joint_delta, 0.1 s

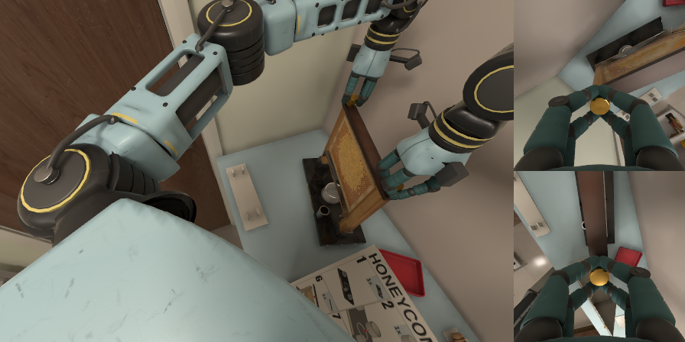R joints 105 24 -92 101 104 -91 128, 422 -32 1178, 0 0 -100, 63 -78 0, 0, tips 19 -6 130, 19 5 130, -19 6 129, -19 -6 129. L joints 100 17 -93 50 -83 96 -130, 609 145 1178, 0 0 -100, -96 -29 0, 0, tips 19 5 130, 19 -6 131, -19 -4 130, -19 7 131. Torso joints 832. Base. Camera 109 46 1519, 42 36 -84, 65 -76 0

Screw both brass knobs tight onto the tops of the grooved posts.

R526501473504519522846500t500511495i500483491m500485492r500515492 L496503509507491501164500t500491496i500519490m500516491r500482491 B500500500
